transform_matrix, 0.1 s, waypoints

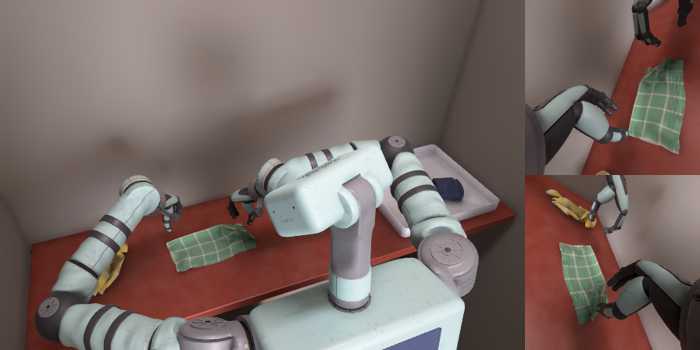R 514 43 132, 0 0 -100, 82 57 0, 33, tips 12 17 104, 17 62 105, 3 63 105. L 565 218 132, 0 0 -100, -82 57 0, 34, tips 13 -16 104, 18 -63 105, 4 -63 105. Base. Camera -274 274 947, 73 -27 -63, -35 -94 -1
right matrix: -0.575 0.818 0.004 0.514 0.818 0.575 0.000 0.043 -0.002 0.003 -1.000 0.132; gripper: 0.033; thumb: 0.012 0.017 0.104; index: 0.017 0.062 0.105; middle: 0.003 0.063 0.105
left matrix: -0.571 -0.821 0.000 0.565 -0.821 0.571 0.004 0.218 -0.003 0.002 -1.000 0.132; gripper: 0.034; thumb: 0.013 -0.016 0.104; index: 0.018 -0.063 0.105; middle: 0.004 -0.063 0.105
base: 0.000 0.000 0.000

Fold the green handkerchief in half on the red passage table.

right matrix: -0.557 0.830 -0.002 0.517 0.830 0.557 0.003 0.036 0.004 0.000 -1.000 0.127; gripper: 0.031; thumb: 0.012 0.019 0.104; index: 0.017 0.060 0.105; middle: 0.003 0.060 0.105
left matrix: -0.627 -0.779 0.000 0.562 -0.779 0.627 0.003 0.209 -0.002 0.002 -1.000 0.127
